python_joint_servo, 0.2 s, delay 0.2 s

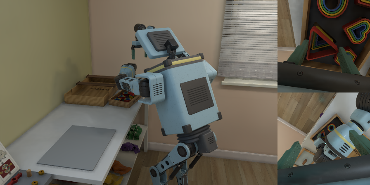R joints 145 3 -71 73 -67 116 -100, 431 20 411, 0 0 -100, 0 100 0, 110. L joints 107 -2 -75 56 73 -97 -5, 591 -22 79, 0 0 -100, 87 50 0, 65. Torso joints 399. Base. Camera -1098 1235 841, 74 -58 -35, -62 -79 1
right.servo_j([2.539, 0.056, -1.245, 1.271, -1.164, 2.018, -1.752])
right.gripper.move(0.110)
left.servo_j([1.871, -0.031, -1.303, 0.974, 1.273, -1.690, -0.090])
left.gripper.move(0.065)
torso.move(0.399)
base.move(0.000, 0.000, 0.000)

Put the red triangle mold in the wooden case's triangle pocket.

left.servo_j([1.864, -0.031, -1.305, 0.969, 1.268, -1.685, -0.095])
left.gripper.move(0.060)
